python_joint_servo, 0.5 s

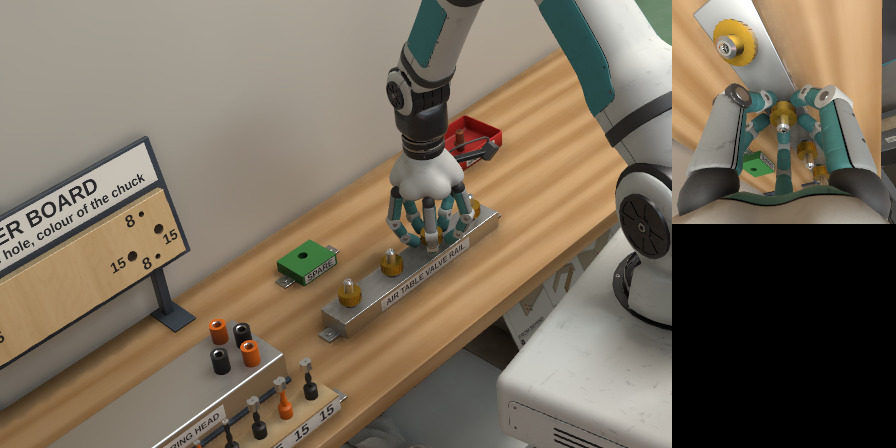R joints 24 41 108 0 31 -113, 521 -201 51, 0 0 -100, 1 100 0, 38, tips 0 -27 147, 25 -9 146, 16 22 147, -16 21 146, -26 -8 147. Torso joints 762. Camera -255 879 1065, 54 -60 -59, -80 -59 -12
arm.servo_j([0.413, 0.717, 1.885, 0.005, 0.543, -1.975])
arm.gripper.move(0.038)
arm.move_thumb(0.000, -0.027, 0.147)
arm.move_index(0.025, -0.009, 0.146)
arm.move_middle(0.016, 0.022, 0.147)
arm.move_ring(-0.016, 0.021, 0.146)
arm.move_little(-0.026, -0.008, 0.147)
torso.move(0.762)

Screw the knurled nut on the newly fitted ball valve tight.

arm.servo_j([0.412, 0.717, 1.883, 0.004, 0.545, -1.960])
arm.gripper.move(0.014)
arm.move_thumb(0.000, -0.021, 0.146)
arm.move_index(0.019, -0.006, 0.146)
arm.move_middle(0.010, 0.014, 0.147)
arm.move_ring(-0.012, 0.016, 0.147)
arm.move_little(-0.020, -0.006, 0.147)
